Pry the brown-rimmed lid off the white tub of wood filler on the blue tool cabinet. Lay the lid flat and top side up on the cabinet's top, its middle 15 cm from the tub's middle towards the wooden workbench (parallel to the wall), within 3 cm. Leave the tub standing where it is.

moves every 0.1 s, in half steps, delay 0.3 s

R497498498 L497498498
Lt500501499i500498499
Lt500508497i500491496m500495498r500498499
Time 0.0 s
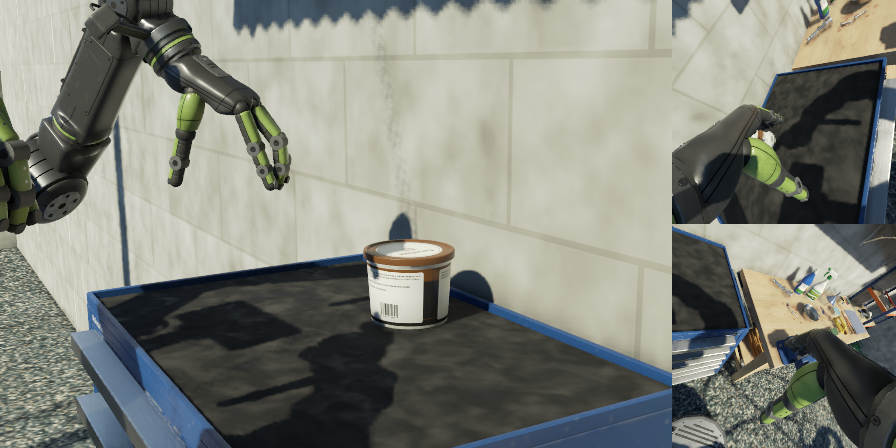C511 R434525396500600501595500470096t515488623i521606624m504606625r487607622l472604602e391472327 L469533486500600500405501530096t515512623i521394624m504394625r487393622l472396602e404538526

Lt499515492i500484491m500490494r500492495l499495497
Lt501520487i500478485m500481487r500485490l499489492
Lt501517486m500481486r500483488l498482484
Lt499510491i500490490m500487490l499487487
Lt499506494i500495494m500493494r500492494
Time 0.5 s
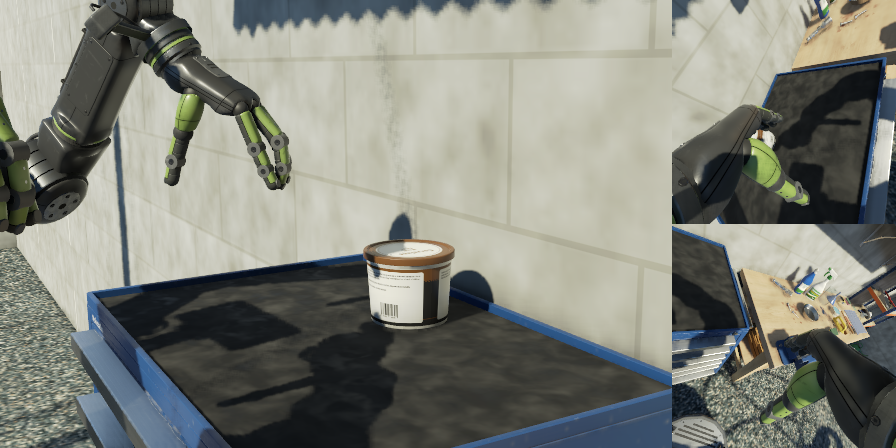C511 R434525395500600501595501470096t515488623i521606624m504606625r487607622l472604602e391472327 L469533486500600499405500530096t515522618i521385620m504387621r487388619l471393601e404538526

Lr500494495l499496495
L498496499m500499499l499497496
L502498508497498501500
L509504527492496502500l499497496
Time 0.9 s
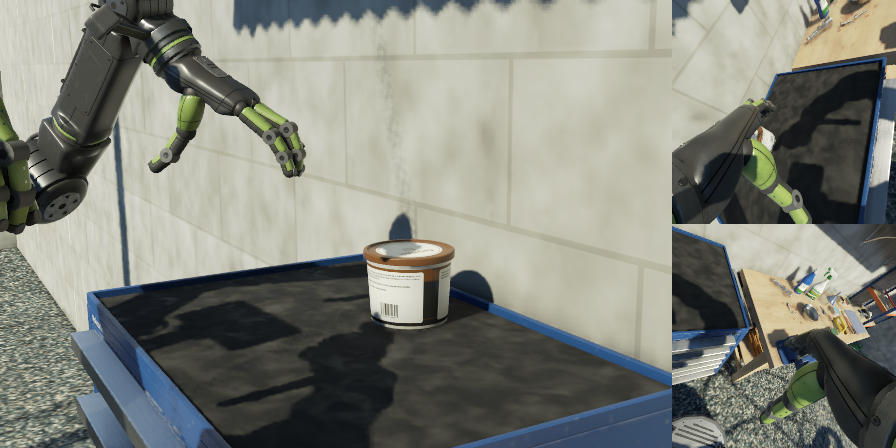C511 R434525395500600501595501470096t515488623i521606624m504606625r487607622l472604602e391472327 L469533486500600499405500530096t515536607i521371608m504370609r487373608l471380589e404538526

L523514557483490504500e492530497
L539522593474482507500e489528498
L549528613466476509500
L553530616462474507500
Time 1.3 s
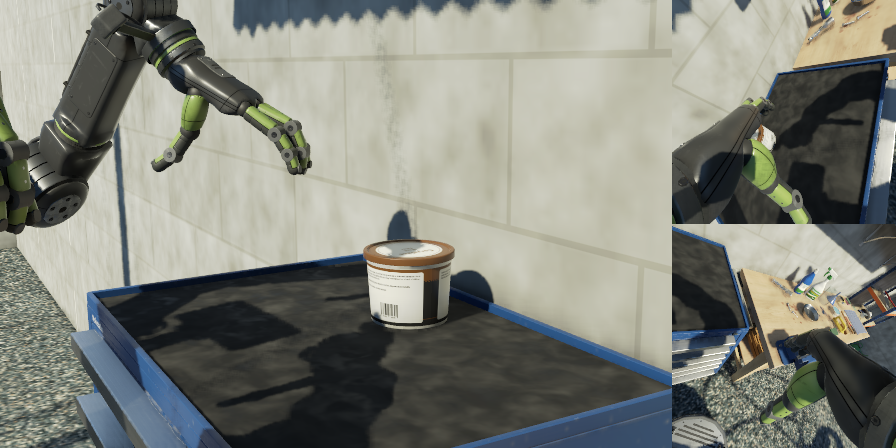C511 R434525395500600501595501470096t515488623i521606624m504606625r487607622l472604602e391472327 L470534490499600495404501528096t515536606i521370607m504370608r487369605l470378587e403542525

L551530610460474503500
L551528600458474502500
L547528591460472501500
L543524581459470498500
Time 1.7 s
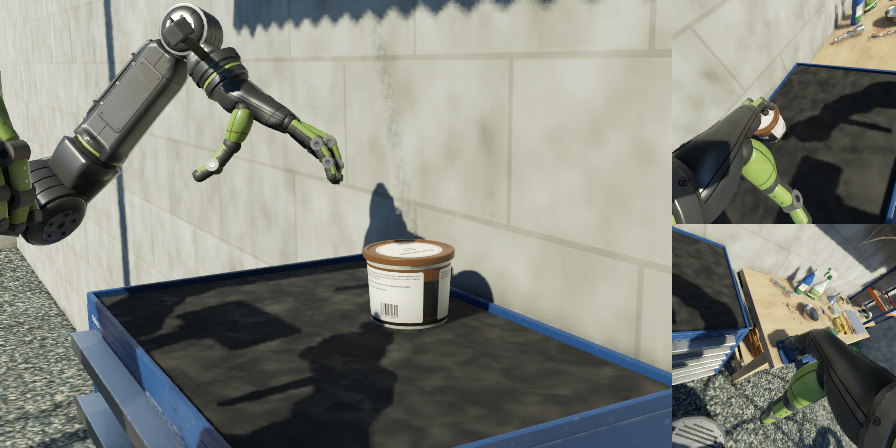C511 R434525396500600501595501470096t515488623i521606624m504606625r487607622l472604602e391471327 L481540514497595467400500510096t515536606i521370607m504370608r487369605l470377586e404545524

L541524570458472495500
L540520560459472493500
L538520545459472493500
L534518533459472491500
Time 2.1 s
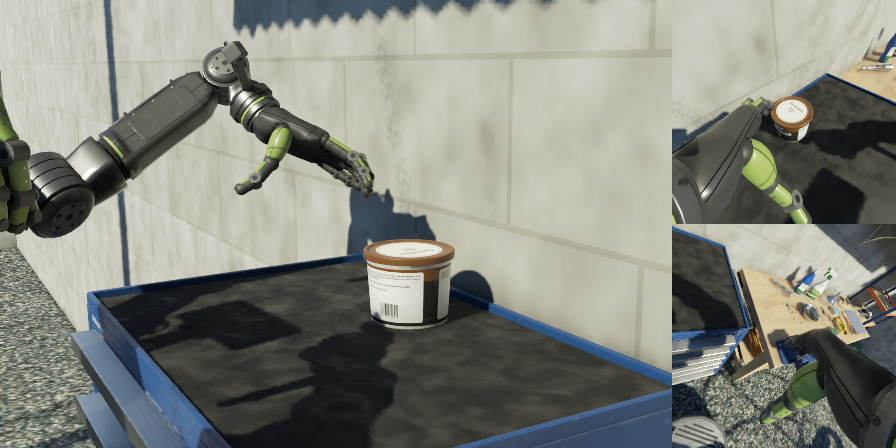C511 R434525395500600501595501470096t515488623i521606624m504606625r487607622l472604602e390471327 L492547533507579439401500489096t515536606i521370607m504370608r487369605l470377586e408541523

L529516521459470486500
L525516509462472486500
L523516498463472484500
L520512487461472480500
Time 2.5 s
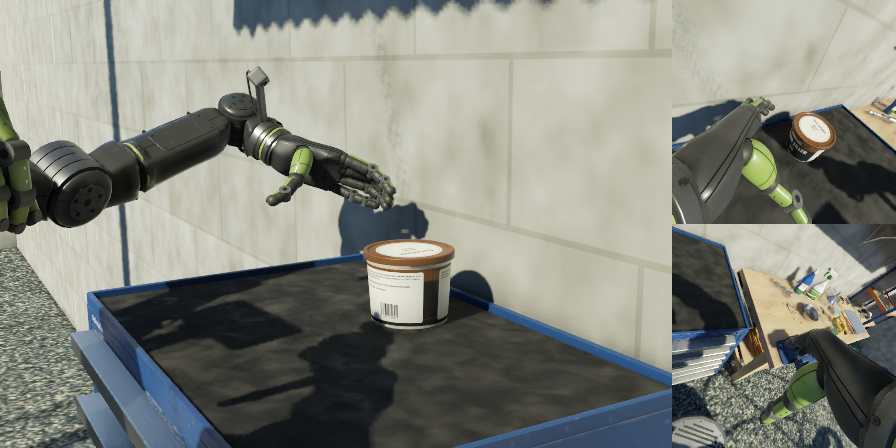C511 R434525395500600501595501470096t515488623i521606624m504606625r487607622l472604602e390471327 L501551542526554420405500469096t515536606i521370607m504370608r487369605l470377586e413540520

L513508482467476484500
L507504485479484489500
L500498488490492494500
L497498493
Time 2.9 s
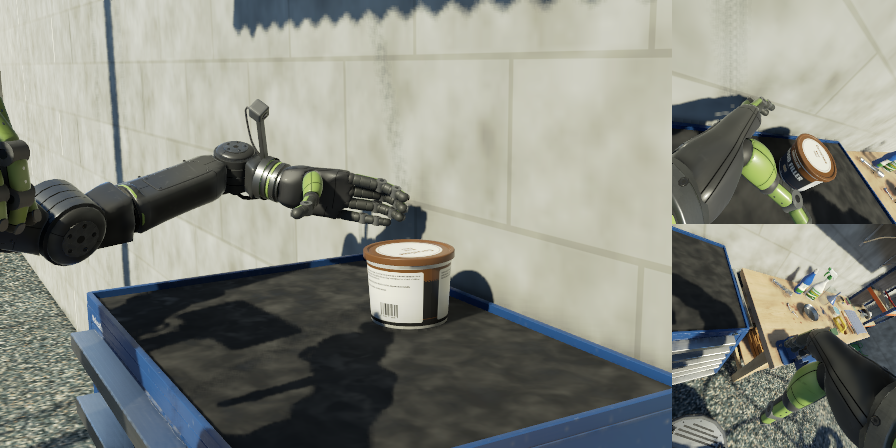C511 R434525395500600501595501470096t515488623i521606624m504606625r487607622l472604602e390471327 L507554542549525416414500450096t515536606i521370607m504370608r487369605l470377586e409557517

L497498498498500499500
hold
hold
hold
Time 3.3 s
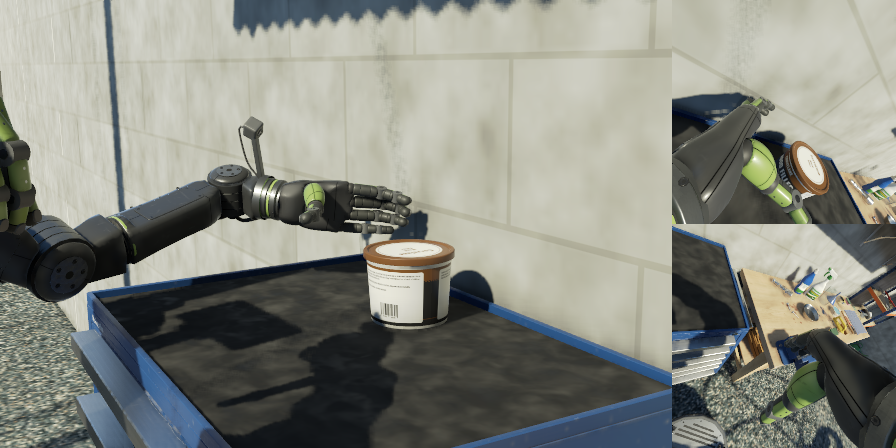C511 R434525395500600501595501470096t515488623i521606624m504606625r487607622l472604602e390471327 L508554540554518418417500445096t515536606i521370607m504370608r487369605l470377586e408561515

L495496497
L494494494
L494494494
L495494497
hold
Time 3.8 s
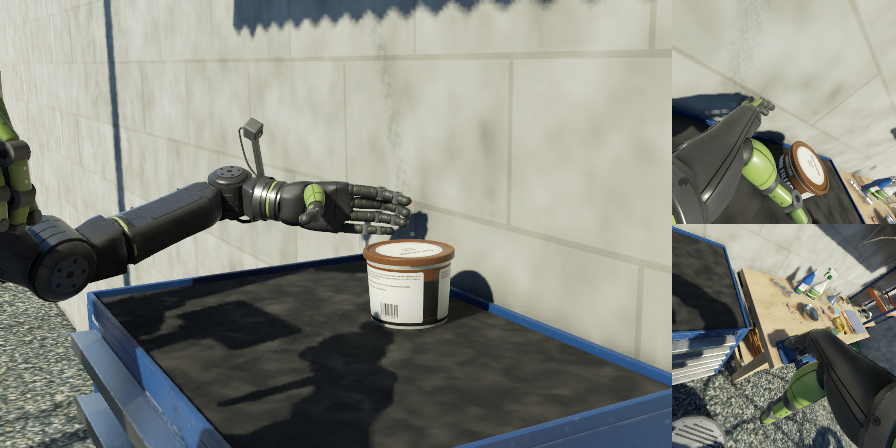C511 R434525395500600501595501470096t515488623i521606624m504606625r487607622l472604602e390471327 L508554540554517418416500445096t515536606i521370607m504370608r487369605l470377586e407562515

hold
hold
Le489490514
Le477482526
Le476478527
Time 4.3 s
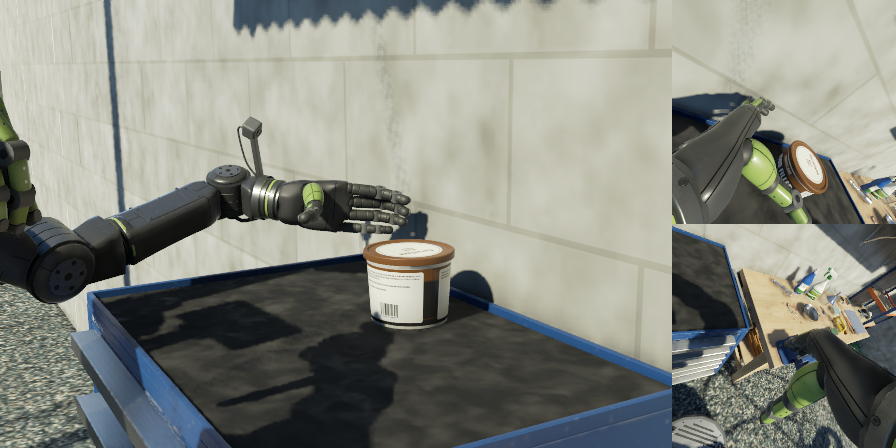C511 R434525395500600501595501470096t515488623i521606624m504606625r487607622l472604602e390471327 L508554540554517418416500445096t515536606i521370607m504370608r487369605l470377586e407562515

Le478474524
Le482472522
L498496496e485470521
Le486470519
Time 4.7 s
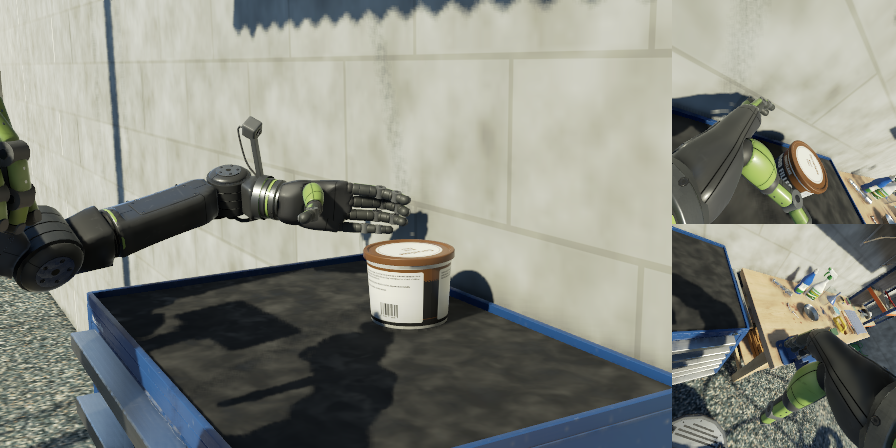C511 R434525396500600501595501470096t515488623i521606624m504606625r487607622l472604602e390472327 L508554540554517418416500445096t515536606i521370607m504370608r487369605l470377586e401558521

Le489470517
Le490468515
Le493466515
L495498497e495470511
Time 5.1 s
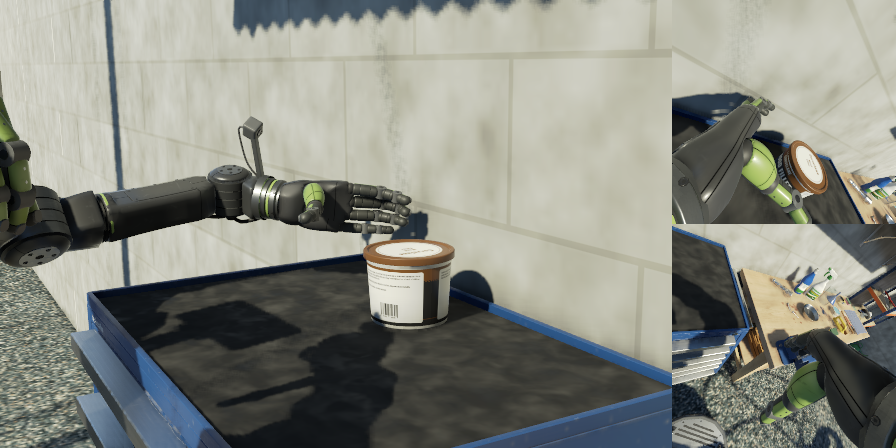C511 R434525395500600501595501470096t515488623i521606624m504606625r487607622l472604602e390472327 L508554540554517418416500445096t515536606i521370607m504370608r487369605l470377586e398551525

Le500480507
L495496497
hold
hold
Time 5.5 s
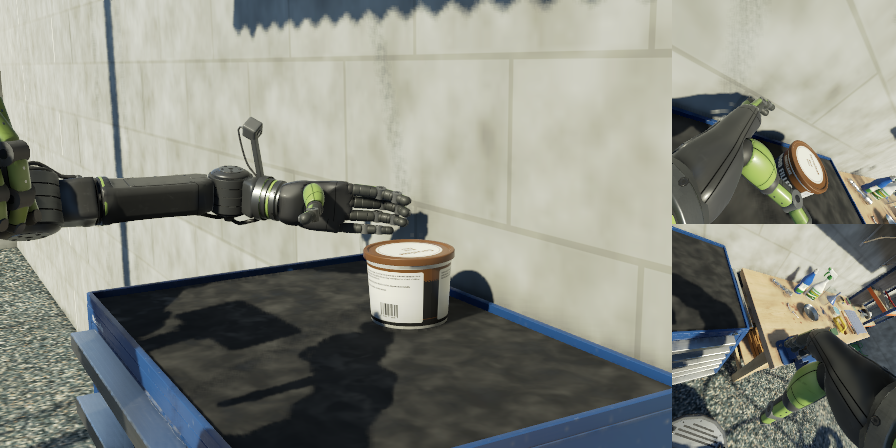C511 R434525395500600501595501470096t515488623i521606624m504606625r487607622l472604602e390472327 L508554540554517418416500445096t515536606i521370607m504370608r487369605l470377586e396545527

hold
L501514484t500495505i500505505m500505505r500505504l502504505
L507532469e506536487
L518542452i500505504m500506504r500505504e511552479
L527544439t500497503i500505504m500505504r500504504e515558472
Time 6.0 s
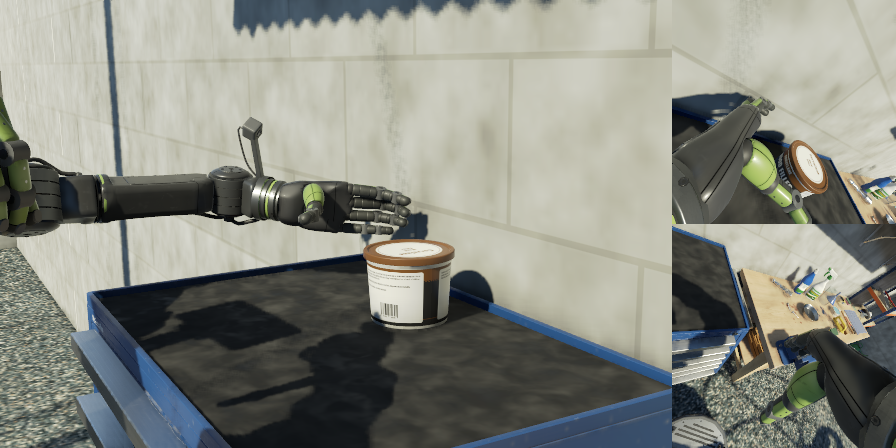C511 R434525395500600501595501470096t515488623i521606624m504606625r487607622l472604602e390472327 L508554540554517418417500445096t515536607i521370607m504370608r487369605l470378586e396546527

L532534430t500497502i500504503r500504503l500499499e520548472
L535520430t500497502e521528478
L527508446t500499500i500502501m500501500
L516500467t500492504i500506503m500504501
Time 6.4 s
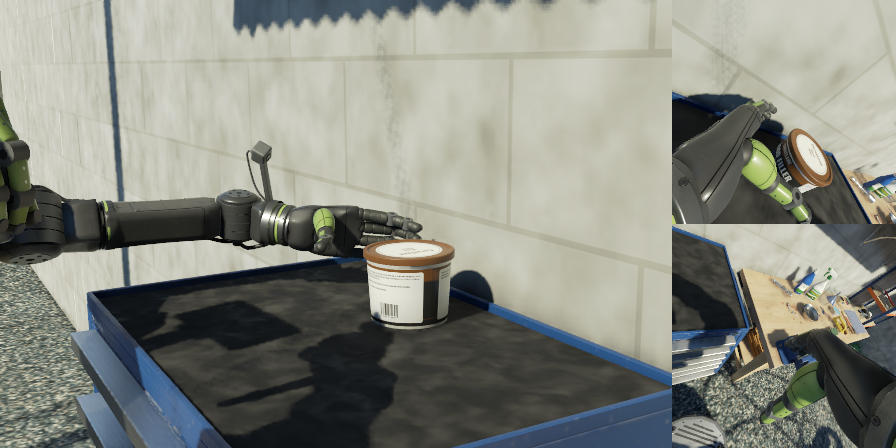C511 R434525395500600501595501470096t515488623i521606624m504606625r487607622l472604602e390472327 L514564529554517418416500445096t515531612i521377613m504377615r487376610l472383592e399557522

L504496486t500499500i500501501m500501500
Lt500494503i500503502m500502501
Lt500503498i500497498m500498499
hold
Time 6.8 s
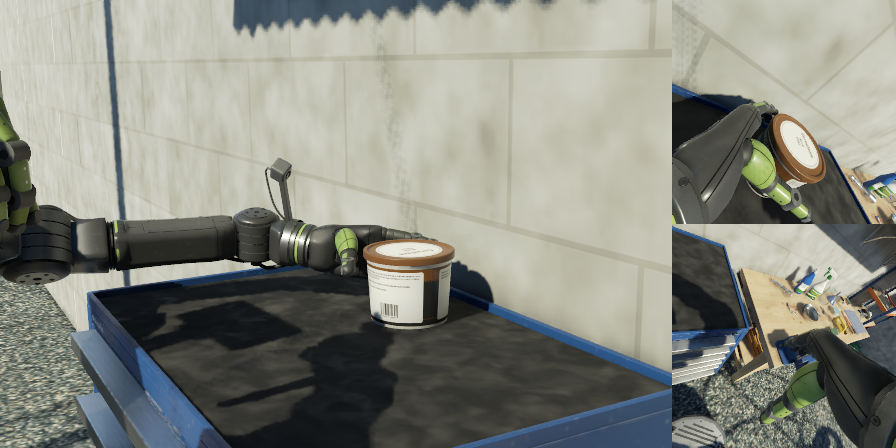C511 R434525395500600501595501470096t515488623i521606624m504606625r487607622l472604602e390472327 L520566519554517418416500445096t515526615i521382616m504380616r487378611l472382592e401558520

hold
Lt501502499
hold
hold
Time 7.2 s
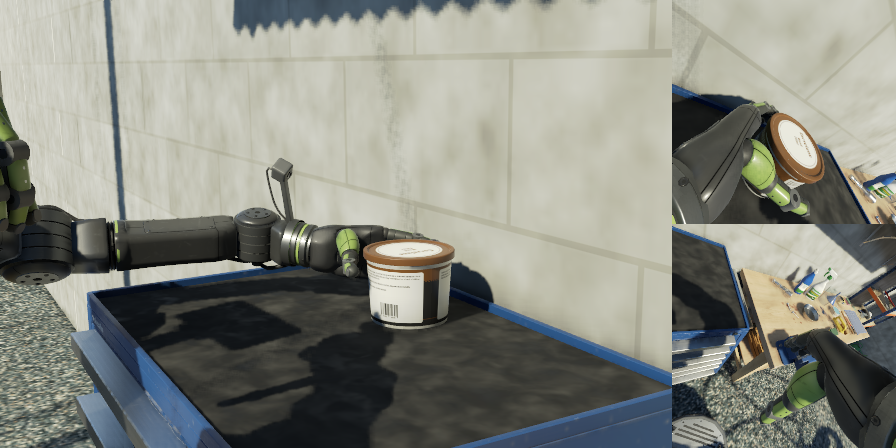C511 R434525395500600501595501470096t515488623i521606624m504606625r487607622l472604602e390472327 L520566519554517418417500445096t514526614i521379614m504379615r487378611l472382592e401558520

hold
L500494496t500496503i500504503m500504503r500504503l500505505
L503494492t500495503
Li500504503m500504503r500504503l500505505
L498496496i500504503m500504503r500504503l500505504
Lt500499501i500504503m500504503r500504503l500510507
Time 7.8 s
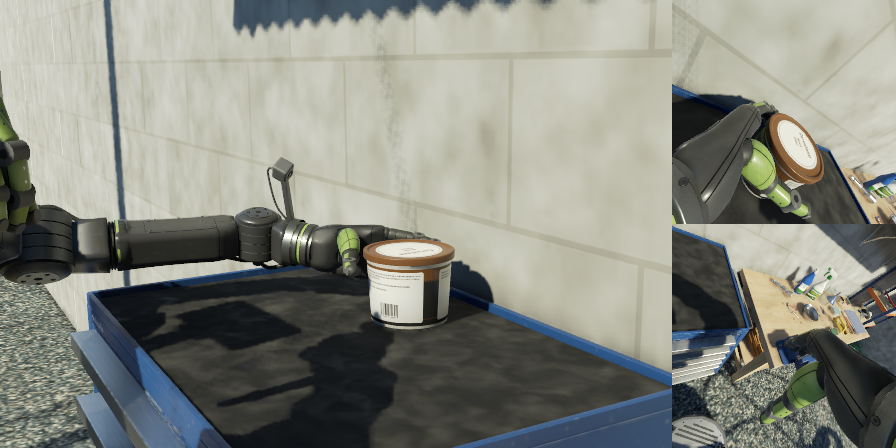C511 R434525395500600501595501470096t515488623i521606624m504606625r487607622l472604602e390472327 L520566518554517418417500445096t515524616i521382616m504381617r488381613l472387596e402558520

Lt500499501i500504503m500505503r500504503l500504503
Lt500498502i500505503m500505503r500504503l500506504
Lt500497502i501500500m500505503r500505503l500504502
Lt500497502m500504503r500505503
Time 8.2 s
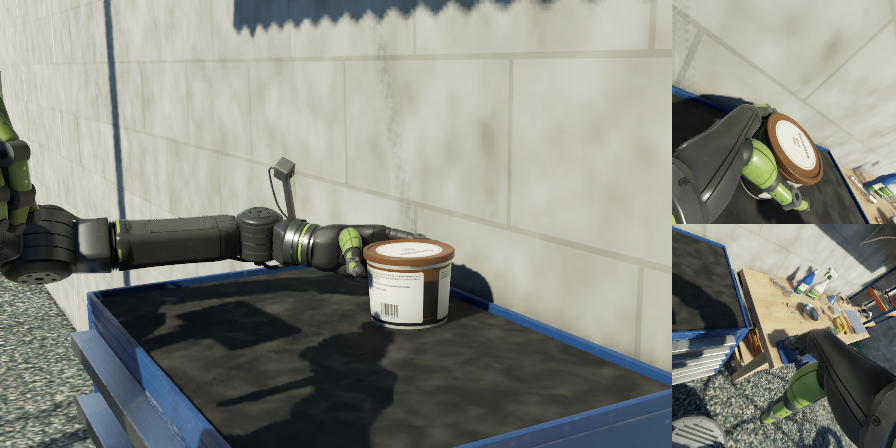C511 R434525395500600501595501470096t515488623i521606624m504606625r487607622l472604602e390472327 L521566518554517418417500445096t515521618i521385619m504386621r488385617l472395602e402558520

Lt500493503i500500499m500505502r500505503
Lt500494503m500505502r500505502l500499499
Lt500495503m500505501r500506501l500498499
L497498498t500496502i500499500m500499500r500506500
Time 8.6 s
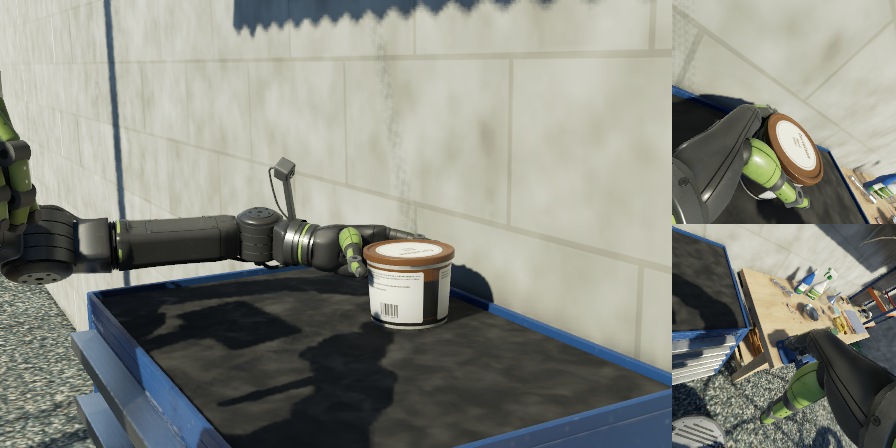C511 R434525395500600501595501470096t515488623i521606624m504606625r487607622l472604602e390472327 L521566518554517418417500445096t515517620i521385619m504392624r488391621l472399604e402558520

L497500498t501478504i500509503m500506500r500501500l500498499
L497500498503500502500t503454503i499520506m500513501r500498500
L497502498507500507500t504438495i499530506m500520501r500500501
L498502499511500509500m500522501r500507502
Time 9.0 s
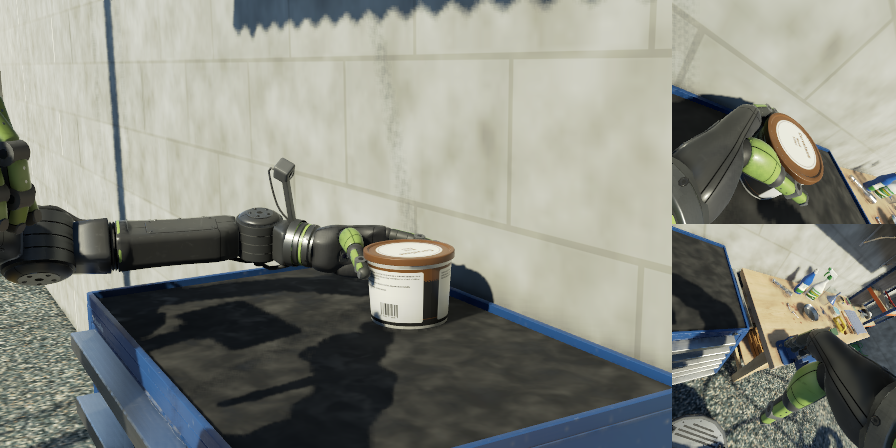C511 R434525395500600501595501470096t515488623i521606624m504606625r487607622l472604602e390472327 L520566518554517418416500445096t514512623i521386619m504393625r488395621l472397603e402559520

L499502497514500508500t503445494m499523501r500512503
L499502497514500508500t502445494i501525505r500513503
L498502496513500510500
L498502496513500510500t500444494m498522501r500510502
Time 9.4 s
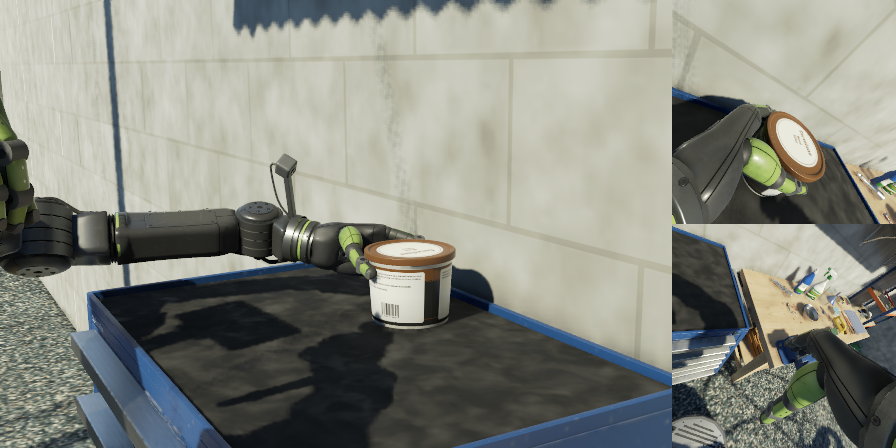C511 R434525395500600501595500470096t515488623i521606624m504606625r487607622l472604602e391472327 L520567518553526419417500445096t516506624i520391620m506393625r488394622l472396602e402555522

L498504496511500509500
hold
Lt497444494i502524505
L499506494504502505500
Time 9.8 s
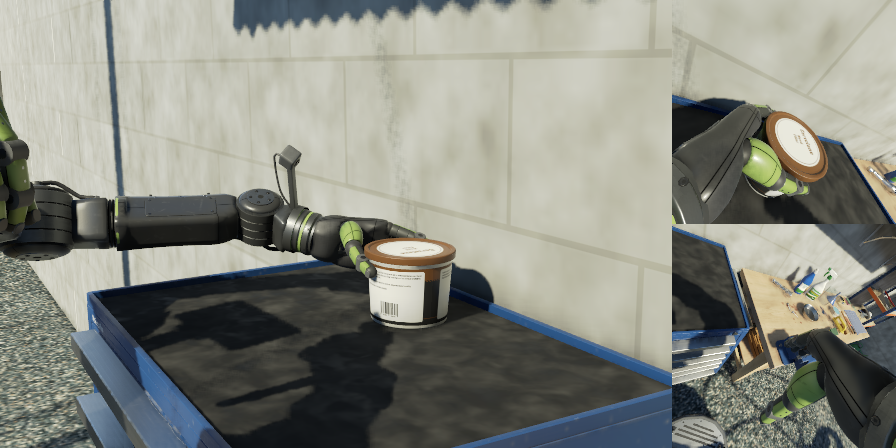C511 R434525396500600501595500470096t515488623i521606624m504606625r487607622l472604602e391472327 L520567519552534422417501445096t518507624i519392621m506394625r488396622l472396602e401551524

hold
Lt496444494i503524505
hold
L498504496506500506500
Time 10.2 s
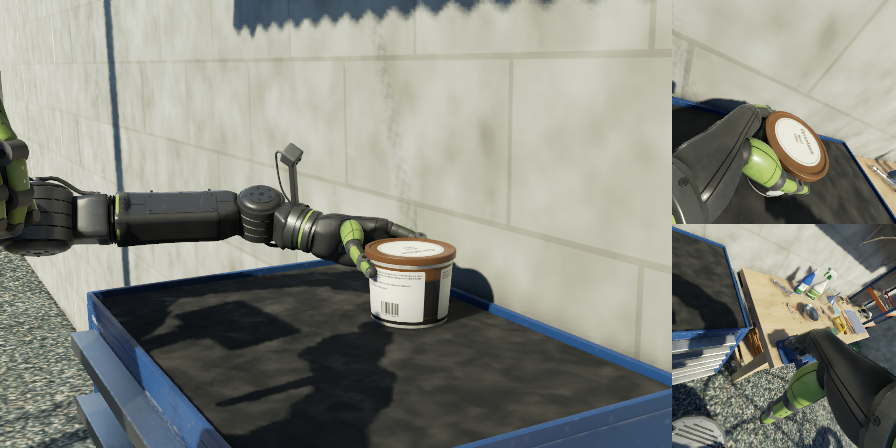C511 R434525395500600501595500470096t515488623i521606624m504606625r487607622l472604602e391472327 L520567519552535422416501445096t517507624i520392621m506393625r488395622l472396602e402550524

L498504496509500508500
L497504493510500506500
L498504492508500505500t496444494i502523504
hold
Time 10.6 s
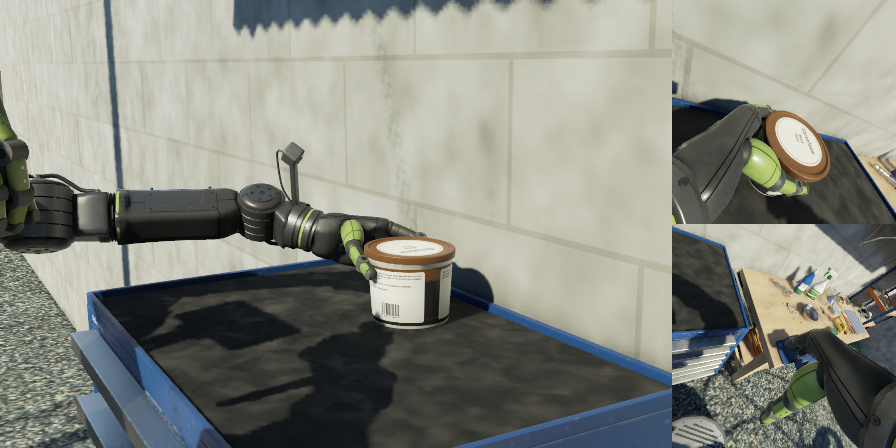C511 R434525396500600501595500470096t515488623i521606624m504606625r487607622l472604602e391472327 L520567519551538423417500445096t517507624i521392621m506394625r488395622l472396602e402548524

hold
L496506495503502502500
Lt495445494m497523500r501510502
hold
